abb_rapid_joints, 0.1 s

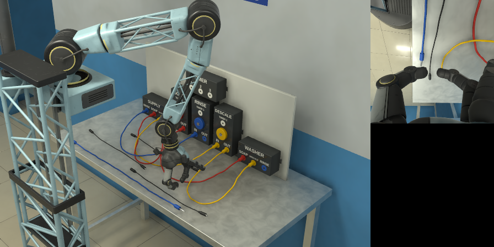R joints 47 71 7 131 16 -33 -66, 358 -265 102, 9 -14 -99, 99 11 7, 19, tips 0 -22 158, 30 125 157, 0 20 160, -30 125 157. Torso joints 903. Camera -898 -1564 1382, 62 62 -48, 71 -71 0
MoveAbsJ [47.1,70.9,6.5,131.4,15.6,-32.7,-65.7], vmax, fine, tool0;
g_MoveTo 19.0;
Set_thumb [0.0,-22.2,157.9];
Set_index [30.3,125.1,156.6];
Set_middle [0.0,20.0,160.1];
Set_ring [-30.3,124.8,156.9];
Set_torso [903.1];

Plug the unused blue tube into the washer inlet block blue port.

MoveAbsJ [50.6,73.0,6.8,131.1,16.2,-33.5,-62.1], vmax, fine, tool0;
g_MoveTo 18.8;
Set_thumb [0.0,-22.2,158.0];
Set_index [30.3,125.1,156.8];
Set_middle [0.0,19.7,159.9];
Set_ring [-30.3,124.3,156.6];
